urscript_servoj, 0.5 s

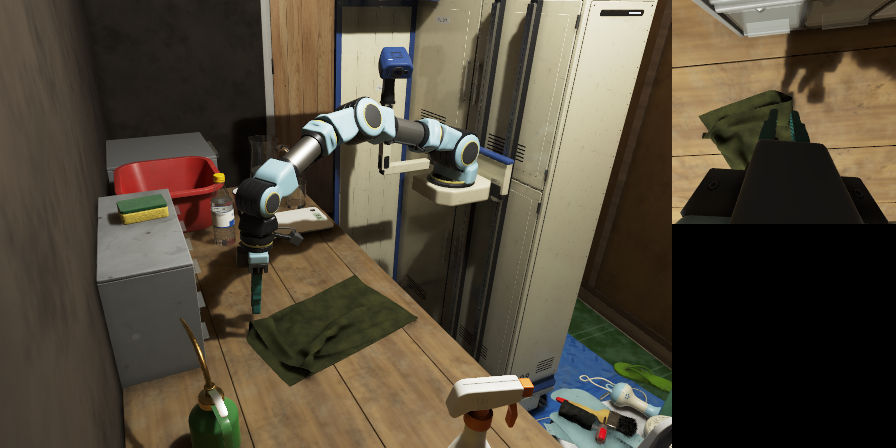R joints 78 66 27 49 -28 65 44, 434 -824 73, 2 -9 -100, -98 18 -4, 18. Torso joints 613. Camera 1288 -1018 676, -82 37 -43, 40 92 1
servoj([1.3693, 1.1502, 0.4729, 0.8471, -0.4880, 1.1390, 0.7625])
rq_move(198)
set_torso([0.613])

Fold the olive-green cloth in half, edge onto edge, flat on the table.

servoj([1.3828, 1.2302, 0.4840, 0.8191, -0.5278, 1.0736, 0.7570])
rq_move(255)
